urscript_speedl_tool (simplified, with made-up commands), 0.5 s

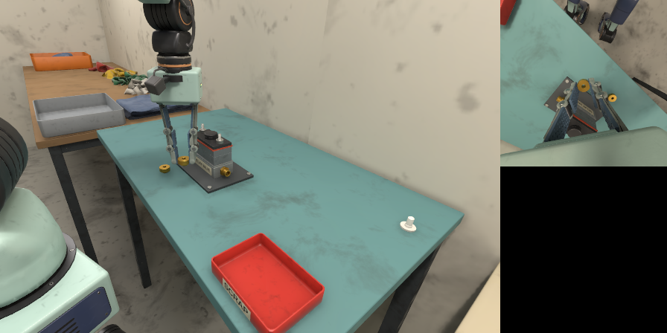R -142 266 551, 0 100 0, -100 0 -6, 25. Base. Camera 1220, 1 47 88, 100 -3 0

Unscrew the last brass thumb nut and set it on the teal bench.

speedl(in_tool([0.006, 0.007, 0.119, -0.01, 0.00, 1.76]), a=5)
rq_move(217)
set_base([0.000, 0.000, 0.000])
